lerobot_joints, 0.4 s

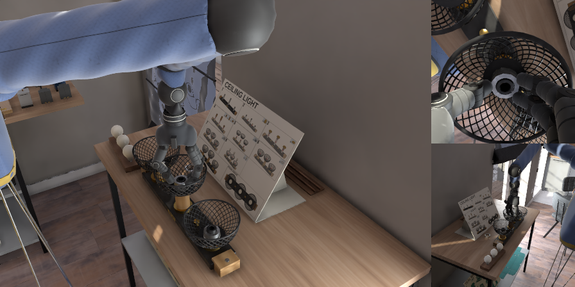R joints 107 39 -126 129 -68 -3 -151, 559 -224 140, -4 -9 -100, 83 -55 2, 32, tips 0 -27 176, 15 28 178, -15 25 177. Torso joints 828. Base. Camera 179 -1085 877, 42 72 -55, 86 -51 -2
{"j1.pos": 107.2, "j2.pos": 38.8, "j3.pos": -125.6, "j4.pos": 128.6, "j5.pos": -67.8, "j6.pos": -2.9, "j7.pos": -151.5, "grip.pos": 21, "thumb_x.pos": 0.0, "thumb_y.pos": -27.3, "thumb_z.pos": 176.1, "index_x.pos": 15.2, "index_y.pos": 28.4, "index_z.pos": 177.9, "middle_x.pos": -15.2, "middle_y.pos": 25.4, "middle_z.pos": 177.0, "t1.pos": 828.4, "forward.pos": 0.0, "left.pos": 0.0, "turn_left.pos": 0.0}

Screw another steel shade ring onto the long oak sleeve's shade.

{"j1.pos": 107.3, "j2.pos": 38.9, "j3.pos": -125.6, "j4.pos": 128.7, "j5.pos": -67.8, "j6.pos": -2.7, "j7.pos": -151.5, "grip.pos": 22, "thumb_x.pos": 0.0, "thumb_y.pos": -29.6, "thumb_z.pos": 176.2, "index_x.pos": 15.2, "index_y.pos": 30.7, "index_z.pos": 178.1, "middle_x.pos": -15.2, "middle_y.pos": 27.7, "middle_z.pos": 177.3, "t1.pos": 828.1, "forward.pos": 0.0, "left.pos": 0.0, "turn_left.pos": 0.0}
